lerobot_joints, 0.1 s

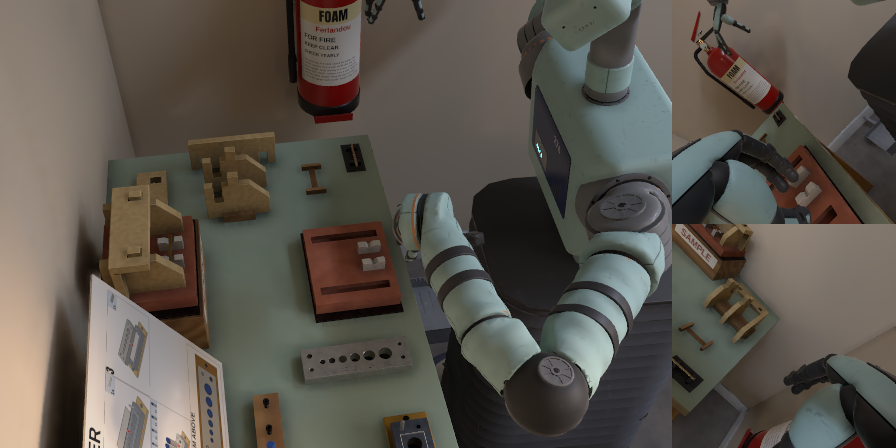R joints -49 76 83 135 123 -92 52, 291 -423 1092, 0 0 -100, 100 0 0, 81, tips 13 -10 103, 18 89 104, 3 90 105. L joints 78 74 -62 136 114 -58 7, 345 91 996, 1 -4 -100, -9 100 -4, 22, tips 12 -21 104, 20 -56 105, 6 -57 105. Torso joints 227. Base. Camera 546 897 1931, -7 -68 -73, -100 10 1
{"right_j1.pos": -48.6, "right_j2.pos": 76.1, "right_j3.pos": 82.7, "right_j4.pos": 135.4, "right_j5.pos": 122.9, "right_j6.pos": -92.1, "right_j7.pos": 52.1, "right_grip.pos": 100, "right_thumb_x.pos": 12.6, "right_thumb_y.pos": -10.3, "right_thumb_z.pos": 103.3, "right_index_x.pos": 17.8, "right_index_y.pos": 89.0, "right_index_z.pos": 104.3, "right_middle_x.pos": 3.4, "right_middle_y.pos": 89.6, "right_middle_z.pos": 105.3, "left_j1.pos": 78.0, "left_j2.pos": 74.5, "left_j3.pos": -61.7, "left_j4.pos": 135.9, "left_j5.pos": 113.9, "left_j6.pos": -57.8, "left_j7.pos": 7.4, "left_grip.pos": 28, "left_thumb_x.pos": 12.4, "left_thumb_y.pos": -21.5, "left_thumb_z.pos": 104.0, "left_index_x.pos": 20.2, "left_index_y.pos": -56.1, "left_index_z.pos": 105.2, "left_middle_x.pos": 5.7, "left_middle_y.pos": -56.6, "left_middle_z.pos": 105.2, "t1.pos": 227.5, "forward.pos": 0.0, "left.pos": 0.0, "turn_left.pos": 0.0}

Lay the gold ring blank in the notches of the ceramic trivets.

{"right_j1.pos": -48.7, "right_j2.pos": 75.7, "right_j3.pos": 83.2, "right_j4.pos": 135.8, "right_j5.pos": 123.2, "right_j6.pos": -92.3, "right_j7.pos": 52.2, "right_grip.pos": 100, "right_thumb_x.pos": 12.6, "right_thumb_y.pos": -10.3, "right_thumb_z.pos": 103.3, "right_index_x.pos": 17.8, "right_index_y.pos": 89.0, "right_index_z.pos": 104.3, "right_middle_x.pos": 3.4, "right_middle_y.pos": 89.6, "right_middle_z.pos": 105.3, "left_j1.pos": 77.9, "left_j2.pos": 74.8, "left_j3.pos": -61.6, "left_j4.pos": 136.4, "left_j5.pos": 113.8, "left_j6.pos": -57.7, "left_j7.pos": 7.5, "left_grip.pos": 28, "left_thumb_x.pos": 12.9, "left_thumb_y.pos": -20.9, "left_thumb_z.pos": 104.0, "left_index_x.pos": 20.2, "left_index_y.pos": -55.9, "left_index_z.pos": 105.3, "left_middle_x.pos": 5.7, "left_middle_y.pos": -56.7, "left_middle_z.pos": 105.1, "t1.pos": 227.5, "forward.pos": -6.2, "left.pos": 1.2, "turn_left.pos": 1.8}
